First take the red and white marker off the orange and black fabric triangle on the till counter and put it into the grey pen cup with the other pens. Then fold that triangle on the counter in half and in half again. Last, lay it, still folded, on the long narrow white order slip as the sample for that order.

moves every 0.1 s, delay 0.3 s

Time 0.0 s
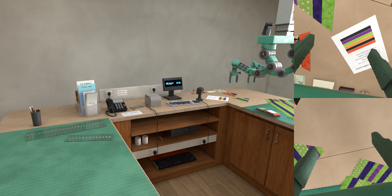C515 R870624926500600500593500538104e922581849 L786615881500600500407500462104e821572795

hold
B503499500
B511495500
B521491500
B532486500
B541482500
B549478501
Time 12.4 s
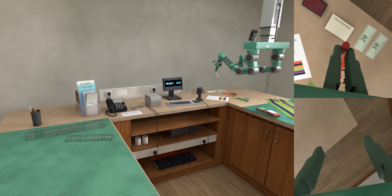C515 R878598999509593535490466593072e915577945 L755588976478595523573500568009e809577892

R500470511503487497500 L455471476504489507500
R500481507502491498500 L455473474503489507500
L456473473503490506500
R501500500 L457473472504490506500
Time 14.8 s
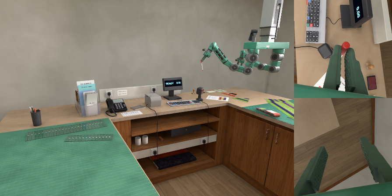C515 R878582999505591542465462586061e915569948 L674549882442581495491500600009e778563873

L500500500 B499501500
B499505500
B499510500
B499516500
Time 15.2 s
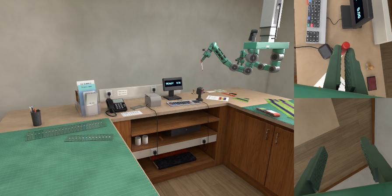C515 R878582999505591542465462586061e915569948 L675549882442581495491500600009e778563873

R499500500 B498521500
B497526500
B497531499
B496536499
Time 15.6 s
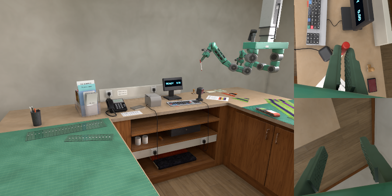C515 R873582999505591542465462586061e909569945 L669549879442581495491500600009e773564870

B496540500
B495545500
B495549499
B495553499
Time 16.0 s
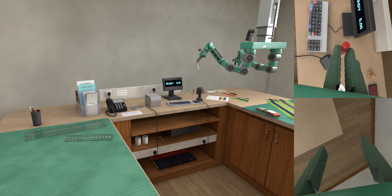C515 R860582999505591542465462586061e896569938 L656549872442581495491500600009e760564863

B494557499
B494561500
B493563500
B493565499
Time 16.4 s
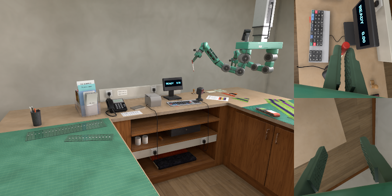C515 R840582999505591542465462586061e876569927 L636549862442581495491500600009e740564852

B493568499
B493571499
B493573499
B492574499
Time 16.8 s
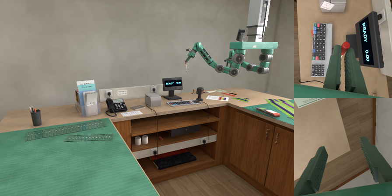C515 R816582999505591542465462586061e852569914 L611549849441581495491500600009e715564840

B492575499
B492576499
B492575500
B492575500
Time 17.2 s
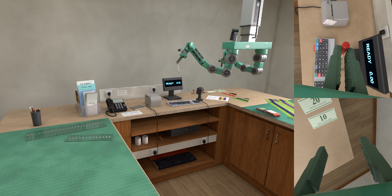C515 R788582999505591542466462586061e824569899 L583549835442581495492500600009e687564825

B493574499
B493573499
B493573499
B493571499
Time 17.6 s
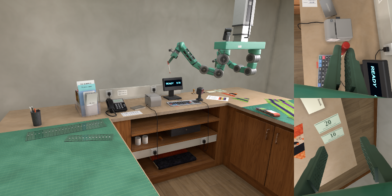C515 R760582984505591542466462586061e795569884 L554549820441581495492500600009e658564810

B493569499
B493566499
B493564499
B493562500
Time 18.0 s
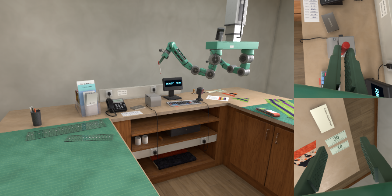C515 R733582970505591542466462586061e768569870 L527549807441581496492500600009e631563796

B494558500
B495554499
B495550499
B495546500
